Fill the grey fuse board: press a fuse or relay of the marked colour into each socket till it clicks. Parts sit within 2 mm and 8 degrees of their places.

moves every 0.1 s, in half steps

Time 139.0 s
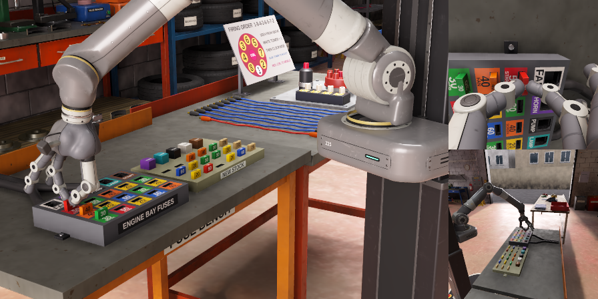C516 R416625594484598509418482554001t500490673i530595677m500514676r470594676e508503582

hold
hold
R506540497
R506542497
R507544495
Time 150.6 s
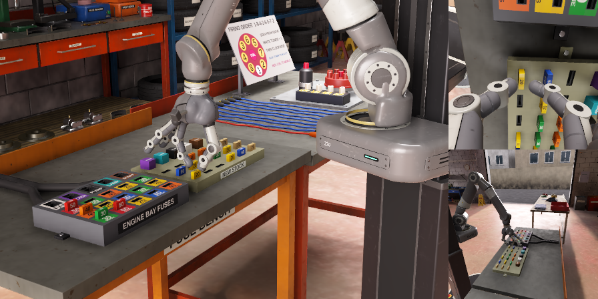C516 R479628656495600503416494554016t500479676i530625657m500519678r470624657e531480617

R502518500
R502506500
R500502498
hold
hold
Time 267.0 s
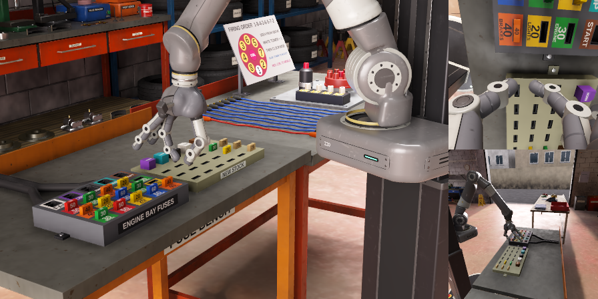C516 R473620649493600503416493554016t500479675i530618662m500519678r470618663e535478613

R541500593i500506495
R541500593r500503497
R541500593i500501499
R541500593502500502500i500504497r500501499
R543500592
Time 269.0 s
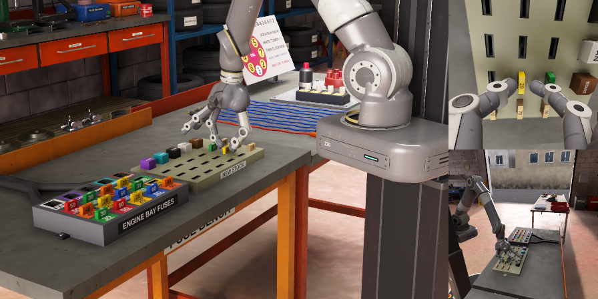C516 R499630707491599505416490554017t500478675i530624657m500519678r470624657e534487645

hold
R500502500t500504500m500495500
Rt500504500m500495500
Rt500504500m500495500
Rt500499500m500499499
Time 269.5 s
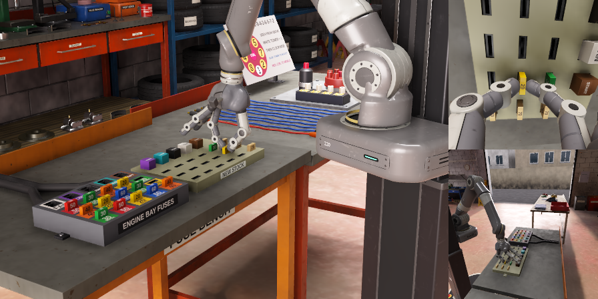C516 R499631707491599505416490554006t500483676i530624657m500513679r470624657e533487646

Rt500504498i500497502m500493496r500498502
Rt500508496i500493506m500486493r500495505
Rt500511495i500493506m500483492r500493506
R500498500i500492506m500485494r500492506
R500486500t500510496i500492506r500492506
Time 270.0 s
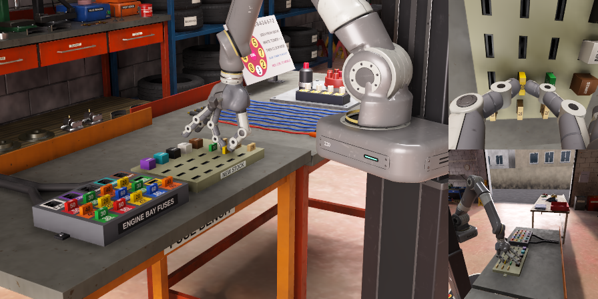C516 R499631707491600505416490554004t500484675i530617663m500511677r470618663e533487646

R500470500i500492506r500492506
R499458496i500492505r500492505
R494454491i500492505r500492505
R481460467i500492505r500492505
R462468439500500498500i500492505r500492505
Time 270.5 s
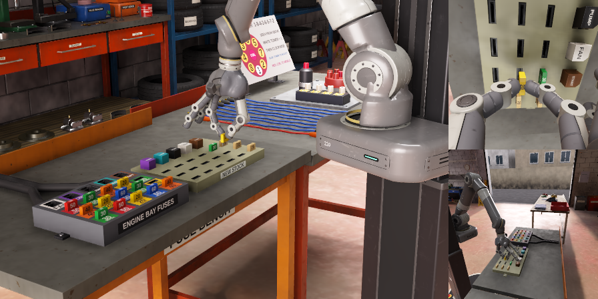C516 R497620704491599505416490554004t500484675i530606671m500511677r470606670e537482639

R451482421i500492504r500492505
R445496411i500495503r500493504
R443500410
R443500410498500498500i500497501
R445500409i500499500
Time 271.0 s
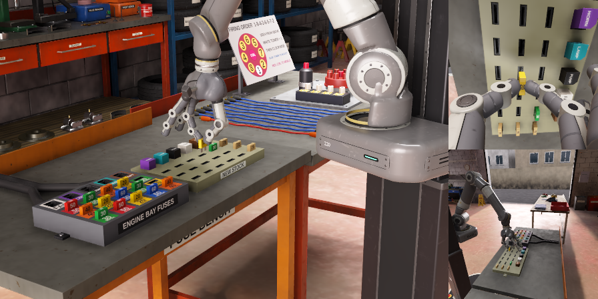C516 R482618680493600505416491554004t500484675i530598675m500511677r470598675e535479625

R445500411
R443500410i500498501r500499500
R443500410
R445500409498500498500
R445500409r500498501
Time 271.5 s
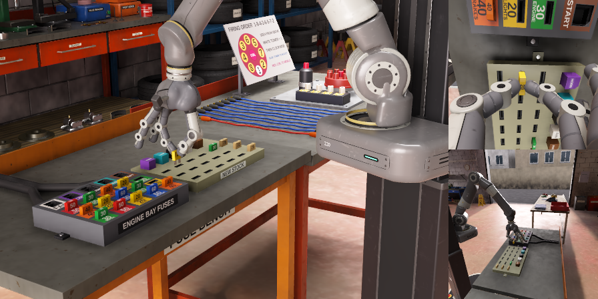C516 R467618655493600504416492554004t500484675i530595676m500511677r470596676e531480614

R446500413
R451502421
R464512441
R478524463
R487522482
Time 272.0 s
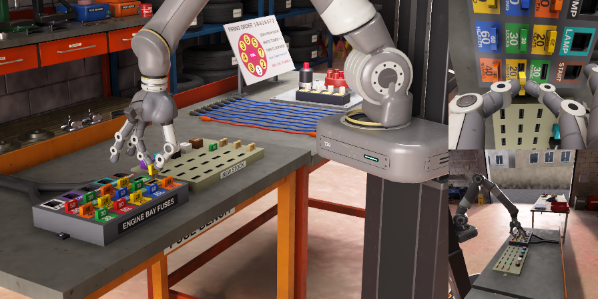C516 R455621636494600504416493554004t500484675i530595677m500511677r470595677e525483606

R497514496
R502506502
hold
R500500500
hold
Rt500513494i500502499m500480491r500502499
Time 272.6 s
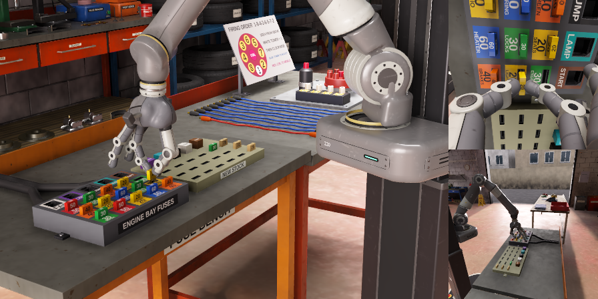C516 R455623635494600504416493554004t500484675i530595677m500511677r470595677e524484606

R500504500t500524488i500505497m500465479r500505497
R498508500t500534480i500504498m500453466r500504498
R500510498i500501499m500453466r500501499
R502510498i500498501m500452465r500498501
R504512497i500497501r500497501
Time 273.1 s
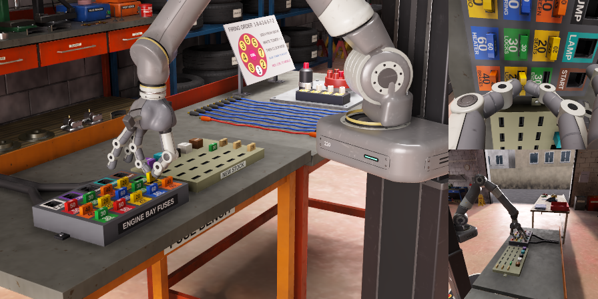C516 R455624635493600504416492554002t500486674i530597675m500511677r470597675e523485606

R504514497
R504518497
R504520497
R504522497
R504522497
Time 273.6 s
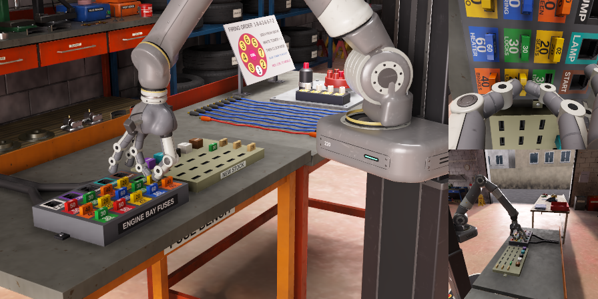C516 R455627635493600504416492554001t500486674i530595676m500511676r470595676e522486606

R504522497
hold
hold
R504516497t500517492m500472486
R502512500t500499500m500499500
R502508500t500498500m500501500
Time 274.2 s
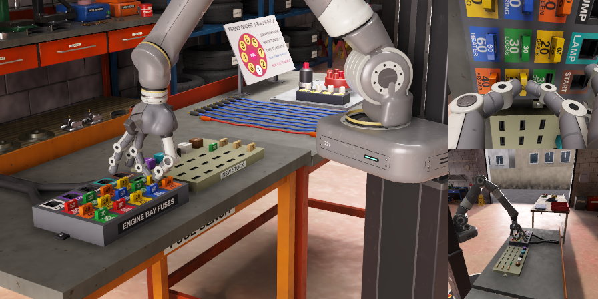C516 R455627635493600504416492554004t500485674i530595676m500513677r470595676e522486606

R500504500t500497500m500502500
R500500500t500498500
R500494500
R500484502m500499500
R501474506
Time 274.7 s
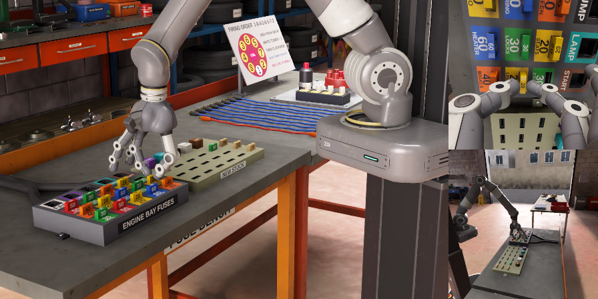C516 R455625635494600504416493554008t500483674i530595676m500514677r470595676e523485606

R510470523i500502499m500499500r500502499
R519472546t500499501i500514493m500503500r500514492
R531482570t500498502i500520489m500504501r500520489
R538494587t500497502r500518489
R541500593500500498500i500516489r500513491
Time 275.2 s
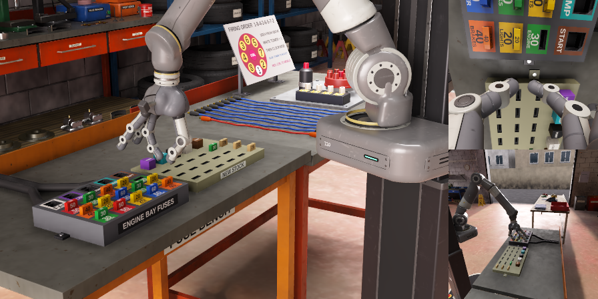C516 R463620652494600504416493554013t500481675i530614666m500517678r470614665e528482612

R541500595t500498501i500511491r500511491
R541500595i500508493m500501500r500508494
R541500593i500504496
R541500593i500503497r500503498
R541500593i500503497
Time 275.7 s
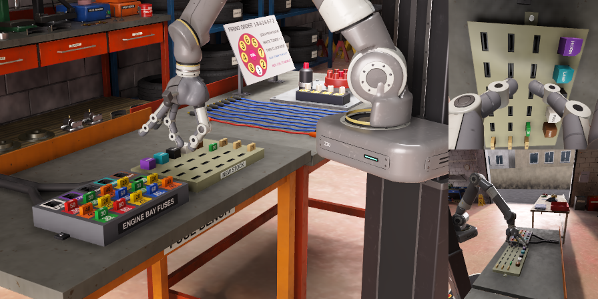C516 R474620679494600503416493554015t500480676i530619662m500518678r470624658e529482625

R541500593r500501499
R541500593i500503497
R541500593i500506494
R539502593
R538512587
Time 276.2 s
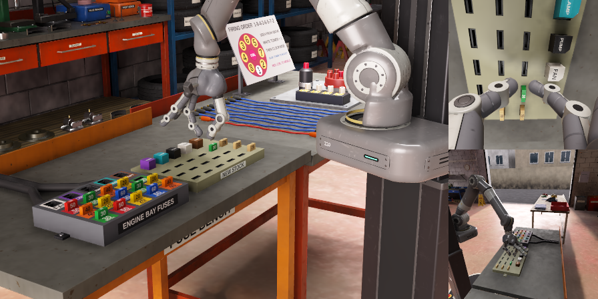C516 R486620705494600503416493554015t500480676i530618662m500518678r470624657e530486638

R534524576
R522538547
R507544521
R501534504
R500520500
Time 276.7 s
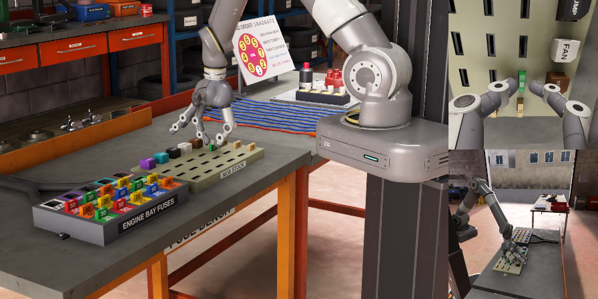C516 R489630714494600503416494554015t500480676i530619662m500518678r470624657e527492648

R502508500
hold
hold
Rt500504500m500497500
R498502500t500505500m500496500
Rt500505500
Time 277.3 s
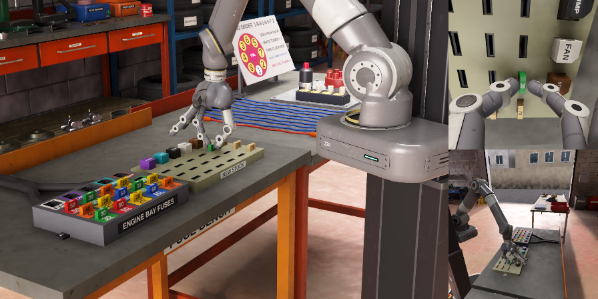C516 R489630714494600504416493554010t500483676i530619662m500516678r470624657e527493649

Rt500505500m500496500
Rt500505500m500496500
Rt500502499m500497499
Rt500506497i500503497m500490496r500495504
Rt500509495i500499501m500484492r500493506
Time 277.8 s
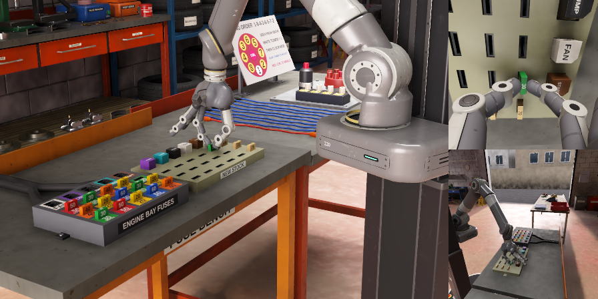C516 R489630714494600504416493554005t500485676i530618663m500514678r470622659e527493649

Rt500511495i500495504m500483492r500492506
R500498500i500494504m500483493r500492506
R500486500i500494505r500492506
R500470500i500494504r500492505
R499458496500500498500i500492505r500492505
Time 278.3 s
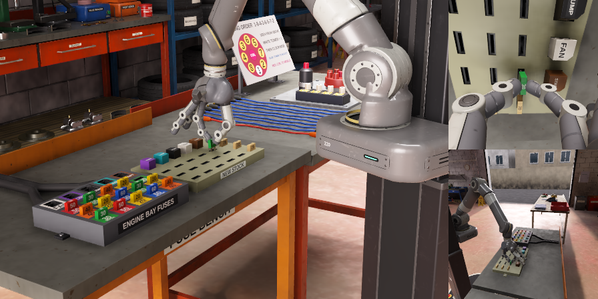C516 R489626714494600504416493554004t500486675i530610669m500513677r470610668e528491647

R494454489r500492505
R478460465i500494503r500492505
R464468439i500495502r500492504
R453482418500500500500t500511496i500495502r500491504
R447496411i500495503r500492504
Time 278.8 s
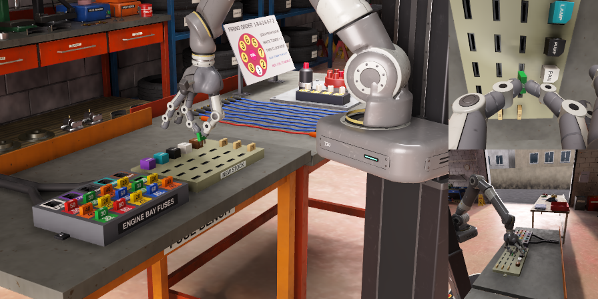C516 R480618699495600504416493554003t500487675i530600674m500513677r470598674e530486637

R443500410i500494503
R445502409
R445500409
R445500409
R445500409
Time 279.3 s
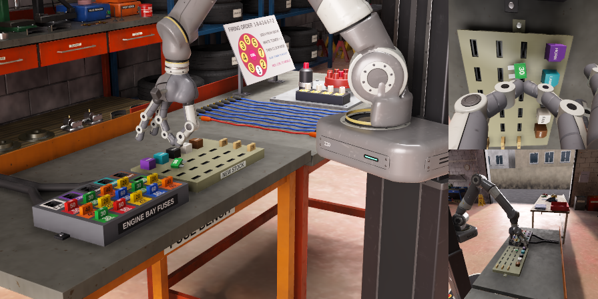C516 R465618674495600504416494554000t500490674i530595676m500508676r470594676e526484624

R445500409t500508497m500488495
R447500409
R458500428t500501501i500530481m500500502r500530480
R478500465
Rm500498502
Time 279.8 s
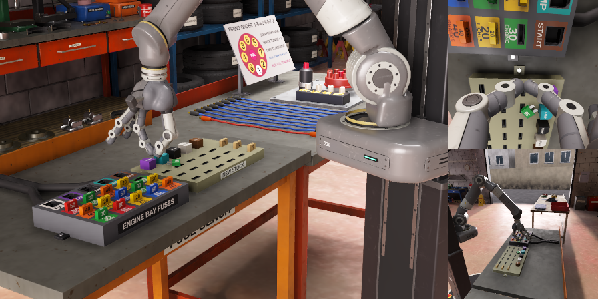C516 R454618656495600504416494554000t500489676i530619661m500510678r470619661e523485614

Rt500503499i500508493m500495498r500509493
R500500498500500500500i500501499r500501500
Rt500491503m500511503r500500501
R500500500t500462510i500501500m500541508r500500501
Rt500435506i500501499m500556507r500501499
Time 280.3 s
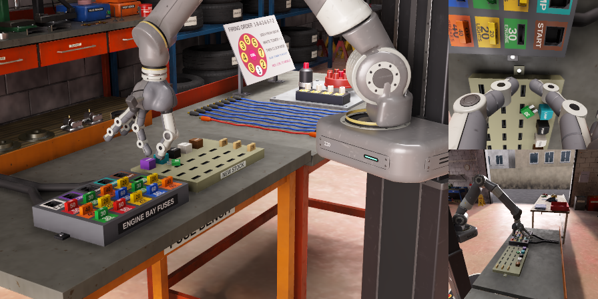C516 R454618656495600504416494554034t500473682i530624658m500530684r470624658e523485614

Rt500429498i500501499m500558501
Ri500501499m500550492r500501499
Rt500470492r500504496
Rt500487495
Rt500492497r500504496
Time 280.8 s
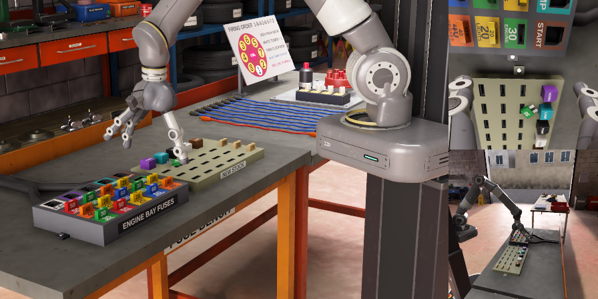C516 R454618656495600504416494554152t500411678i530625657m500589679r470622659e523485614

R500498500500496500500t500502498m500496499r500503498
R500496502500482500500t500509499m500488500
R503494504500470498500t500510499
R504492510500466498500t500509499m500489500
R504492514500466498500t500508499m500489500
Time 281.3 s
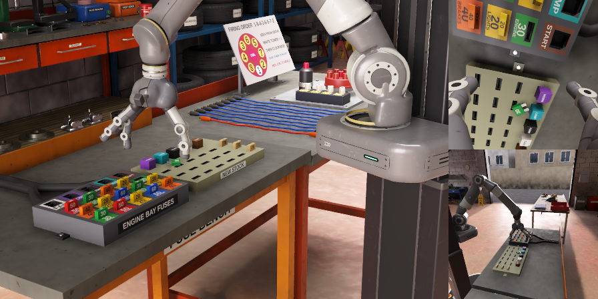C516 R455617658495600503406495534131t500421677i530625657m500575678r470624657e524485617

R509494519498468498500t500507499m500489499
R510496523498468500500t500506499m500489499
R508498527500466500500t500507500m500489500
R510498527500466498500t500507500m500487500
R510500525500468498500t500508500m500487500
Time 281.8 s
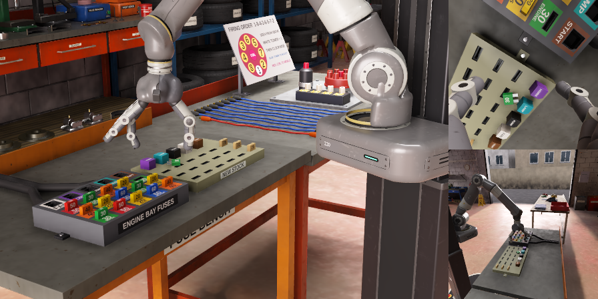C516 R458616664496600500400496501104t500430676i530625657m500558678r470625657e526484623

R510500525500468498500t500509500m500488500
R510500525500466498500t500509500m500488495
R510500527500466500500t500509500m500488490
R510500525500468500500t500509500m500487485
R510500525502468498500t500510500m500490487
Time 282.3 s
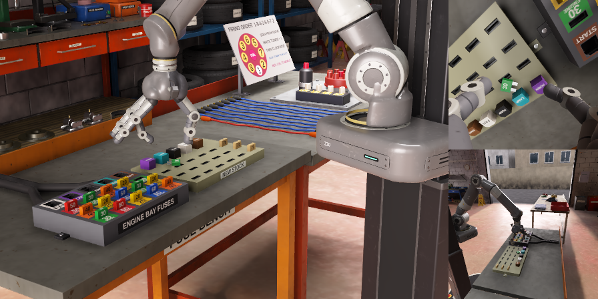C516 R461616671497600499405497469072t500442676i530625657m500537666r470625657e527485629

R510500523502466498500t500510500m500496493
R510500525500466498500t500510498m500497496
R510500527500468498500t500511491
R510502525500468500500t500512487m500499499
R510504523500466500500t500512484
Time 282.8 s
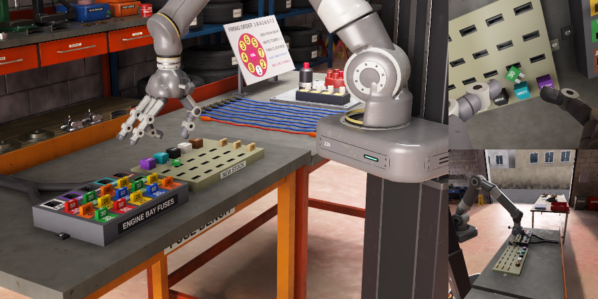C516 R463616678499600499420498440051t500458667i530625657m500533660r470625657e528486635

R510506523502466500500t500511492i500499501m500494498r500499501
R507510521502468498500t500498503i500500501m500500499r500501500
R505516517502468498500t500498501m500501500
R504522514502468500500t500499496
R503526506500470500500t500507497i500498502m500489497r500497502
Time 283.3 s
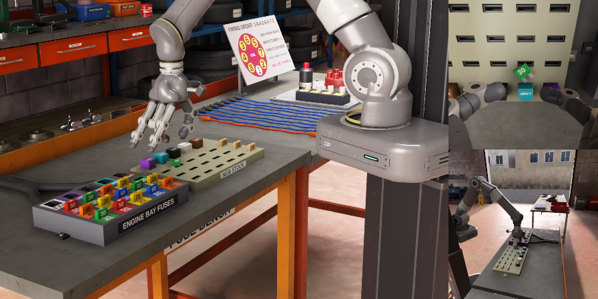C516 R465621683500600500444500417046t500463660i530624658m500533660r470624657e528488640

R502522502500484500500t500497501i500499500m500501500r500499501
R500518500t500500499i500501499r500502498
R500514498i500502498m500506502
R500508500i500505496r500503497
Rt500501498r500503497
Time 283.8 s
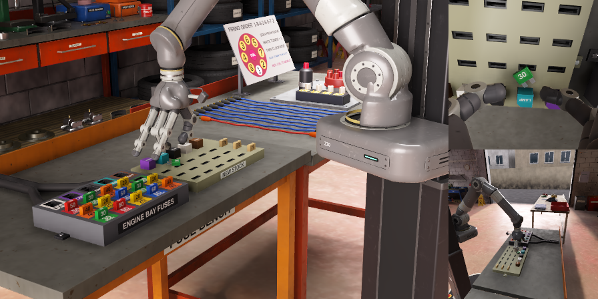C516 R465625683500600500447500415045t500464659i530624658m500533660r470622659e526490642

R500500500i500502498
hold
hold
R500510500
R500522500
R500536498500502500500
